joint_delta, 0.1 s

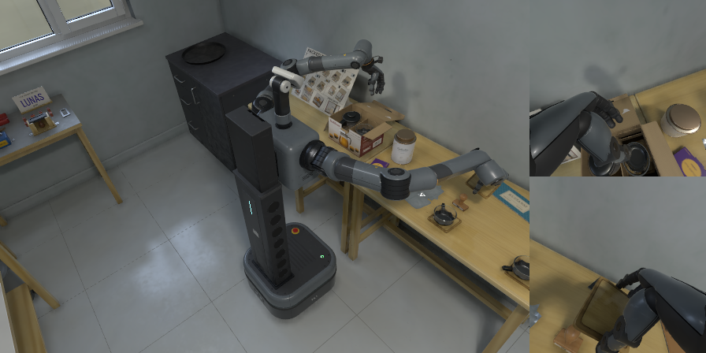R joints 33 103 -42 79 127 -42 -15, 568 -607 917, 14 18 -97, 99 -6 13, 65, tips 17 -9 123, 29 101 125, 6 45 64, -14 43 57. L joints 90 47 -58 95 85 -91 83, 601 5 1056, -27 -29 -92, -93 -15 32, 41, tips 17 -18 124, 26 -75 125, 6 -75 125, -13 -40 66. Torso joints 532. Base. Camera -652 -1008 2055, 36 63 -69, 80 -58 -11

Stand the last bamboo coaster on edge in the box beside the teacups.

R488567497637469599684485t503524503i497476503m500500500r500500500 L542422520392530491544496t500497500i500502500m500503500r500500499 B500500500
